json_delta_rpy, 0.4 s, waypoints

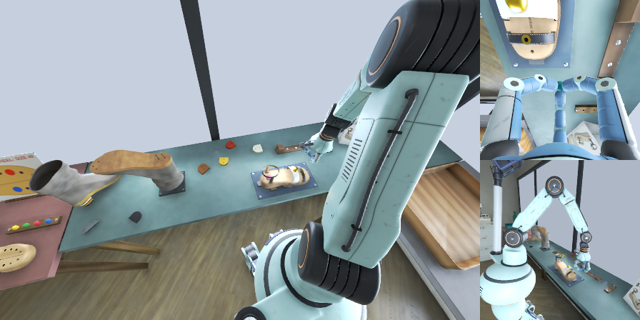R 304 -297 88, 1 -1 -100, 77 -64 1, 9, tips 0 -13 133, 11 6 133, -11 7 133. Base. Camera 37 183 717, 51 -21 -84, -38 -93 0

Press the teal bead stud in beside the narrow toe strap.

{"arm": {"position": {"x": -33.5, "y": 65.4, "z": 3.8}, "rotation": {"roll": 0.5, "pitch": -0.2, "yaw": 0.0}, "grip": 0.00, "thumb": {"thumb_x": 0.0, "thumb_y": 9.5, "thumb_z": -6.6}, "index": {"index_x": -11.0, "index_y": -7.5, "index_z": -9.0}, "middle": {"middle_x": 11.4, "middle_y": -7.4, "middle_z": -8.6}}, "base": {"forward": 0.0, "left": 0.1, "turn_left": 0.0}}
